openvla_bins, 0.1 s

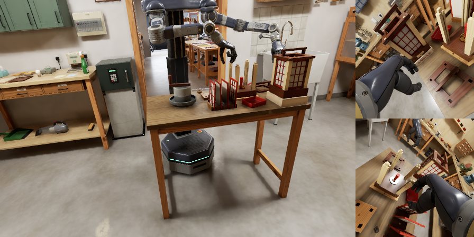R 312 -358 1240, 12 89 43, 98 -16 7, 33, tips 15 23 124, 24 71 125, 6 71 125, -10 39 64, -22 39 59. L 695 -407 1420, 8 90 44, 2 -44 90, 33, tips 14 -22 124, 24 -71 126, 6 -71 126, -10 -40 66, -21 -39 59. Base. Camera 1303, -8 -90 -43

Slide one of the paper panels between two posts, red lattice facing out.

122 141 115 128 128 127 87 128 128 128 128 128 128 128 128 128 128 128 128 128 128 128 128 128 128 128 128 128 88 128 128 128 128 128 128 128 128 128 128 128 128 128 128 128 128 128 128
